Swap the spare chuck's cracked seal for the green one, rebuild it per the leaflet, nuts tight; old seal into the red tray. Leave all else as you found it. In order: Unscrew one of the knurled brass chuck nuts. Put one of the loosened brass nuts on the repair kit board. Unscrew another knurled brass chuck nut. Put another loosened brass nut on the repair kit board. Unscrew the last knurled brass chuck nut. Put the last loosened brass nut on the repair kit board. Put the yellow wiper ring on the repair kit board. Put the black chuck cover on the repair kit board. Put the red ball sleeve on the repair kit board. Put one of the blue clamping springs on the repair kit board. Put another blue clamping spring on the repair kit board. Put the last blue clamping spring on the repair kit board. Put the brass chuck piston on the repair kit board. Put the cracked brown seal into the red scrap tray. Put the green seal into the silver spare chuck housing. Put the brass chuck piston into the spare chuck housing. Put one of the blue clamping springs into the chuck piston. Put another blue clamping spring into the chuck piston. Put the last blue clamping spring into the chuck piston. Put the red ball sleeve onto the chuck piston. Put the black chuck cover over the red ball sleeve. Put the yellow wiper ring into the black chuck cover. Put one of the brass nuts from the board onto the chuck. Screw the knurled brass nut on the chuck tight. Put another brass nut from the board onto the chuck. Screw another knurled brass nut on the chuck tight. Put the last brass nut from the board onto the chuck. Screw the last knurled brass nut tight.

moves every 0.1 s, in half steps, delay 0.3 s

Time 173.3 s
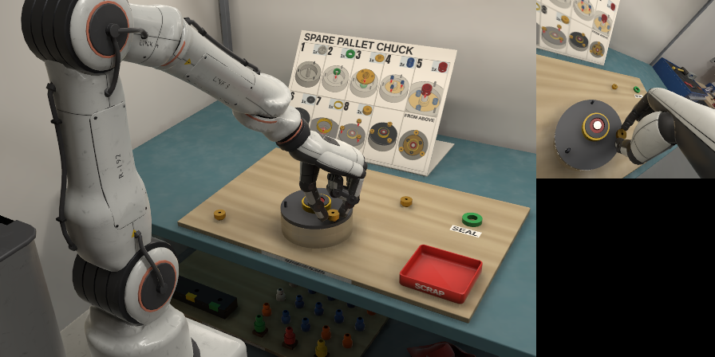C529 R523669523500600500596500527008t522546676i522587678m510564589r486561580l469559572e443549438

hold
Rt500498500i500501500
Rt500497500i500502500
Rt500495500i500505500m500500501r500500501l500500501
Rt500494500i500506500m500500503r500498506l500499502
Rm499498510r500498505l501497507
Rt499497500i499503500m499499508r500498509l501498504
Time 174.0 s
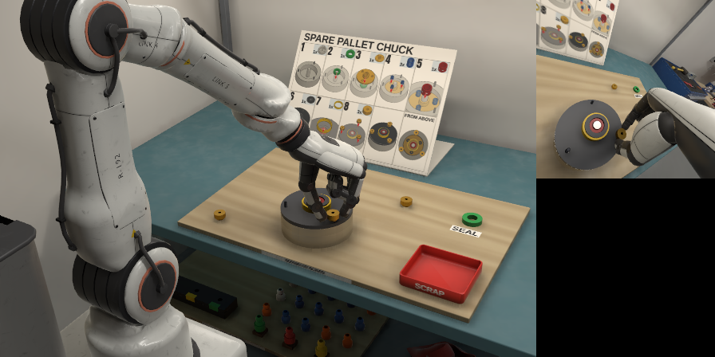C529 R523669523500600500596500526013t522543676i522590678m510564589r486561580l469559572e443549437

R501498498t499498501l501498507
R501490498500512500500m500500503r500499507l501499506
R500482500500526500500m500500503r500500503l501499506
R497482501500544500500m500500503r500500502
R498490499500564500500m500500503r500499501
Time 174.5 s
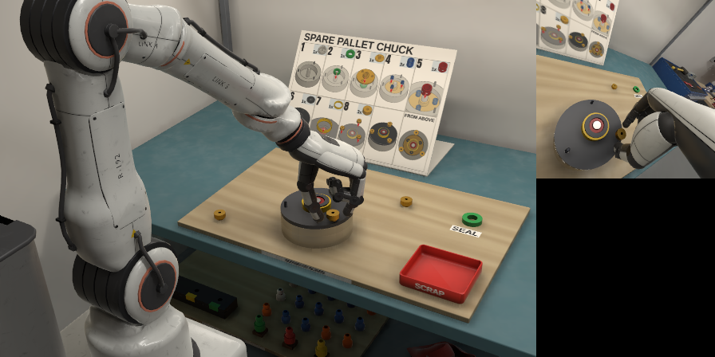C529 R523669523500600500597500525022t521537676i521597678m509562597r486558590l469556580e443549437

R500494500500582500500m500500503
R499498502499594502500m500500503
R499500502497604501500m500500503
R499502502497608501500m500501503
R497504501498608504500
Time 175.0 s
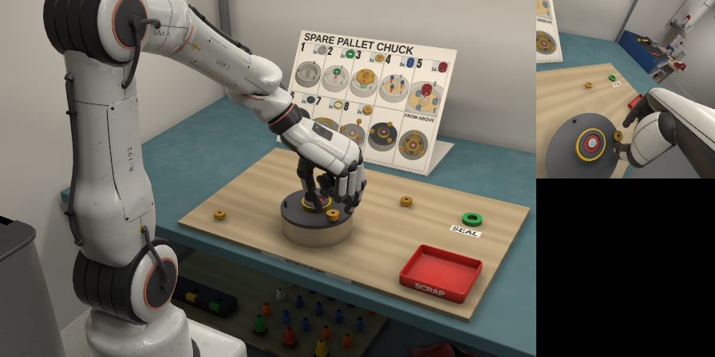C529 R522666523500600502595500469022t521536677i521597678m509561602r486557593l470556585e447549445

R497502501498610504500
R499502502498610504500
R501502503499610502500
R502502501501610503500
R501502498501612503500
